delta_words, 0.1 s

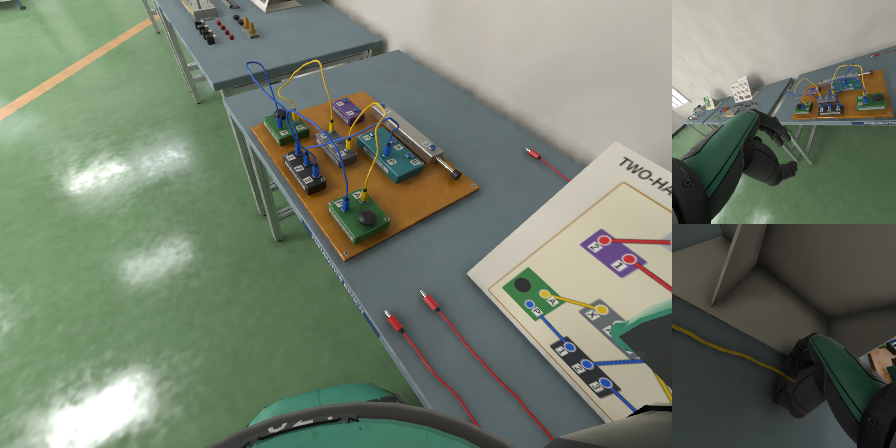R 561 521 200, 0 100 1, -92 0 -40, 5, tips 17 33 106, 18 61 107, 6 43 74, -10 40 66, -22 39 60. L -387 182 241, 25 95 18, -34 26 -91, 31, tips 15 -24 124, 23 -70 125, 6 -70 125, -10 -40 66, -21 -39 60. Base. Head -11 49. Camera 1316, 2 81 59, 100 -2 0

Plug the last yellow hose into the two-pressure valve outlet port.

R down 2 tipaway 0 close 5t500504500i500496501m500500500r500500500l500500500 L right 1 away 1 tipaway 0 open 1t500501500i500500500m500500500r500500500l500500500 B500500500
